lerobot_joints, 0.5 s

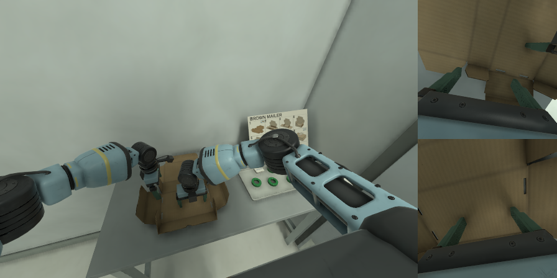R joints 96 9 -117 78 86 -61 72, 471 -35 15, 2 0 -100, -1 -100 0, 99. L joints 95 16 -104 64 91 -69 -42, 560 107 64, 0 -5 -100, -100 0 0, 110. Torso joints 490. Base. Head -15 37. Camera 132 -22 627, 77 -20 -61, -25 -97 0
{"right_j1.pos": 96.1, "right_j2.pos": 9.3, "right_j3.pos": -116.6, "right_j4.pos": 78.0, "right_j5.pos": 86.4, "right_j6.pos": -61.0, "right_j7.pos": 72.2, "right_grip.pos": 90, "left_j1.pos": 94.7, "left_j2.pos": 16.2, "left_j3.pos": -103.8, "left_j4.pos": 63.8, "left_j5.pos": 91.2, "left_j6.pos": -69.3, "left_j7.pos": -41.8, "left_grip.pos": 100, "t1.pos": 489.7, "forward.pos": 0.0, "left.pos": 0.0, "turn_left.pos": 0.0, "pan.pos": -14.6, "tilt.pos": 37.4}

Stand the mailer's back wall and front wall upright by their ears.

{"right_j1.pos": 95.1, "right_j2.pos": 8.4, "right_j3.pos": -117.5, "right_j4.pos": 76.8, "right_j5.pos": 85.7, "right_j6.pos": -60.9, "right_j7.pos": 72.3, "right_grip.pos": 91, "left_j1.pos": 94.0, "left_j2.pos": 17.2, "left_j3.pos": -105.9, "left_j4.pos": 66.9, "left_j5.pos": 90.2, "left_j6.pos": -66.7, "left_j7.pos": -39.3, "left_grip.pos": 100, "t1.pos": 489.0, "forward.pos": -0.1, "left.pos": -0.1, "turn_left.pos": 0.0, "pan.pos": -14.5, "tilt.pos": 37.4}
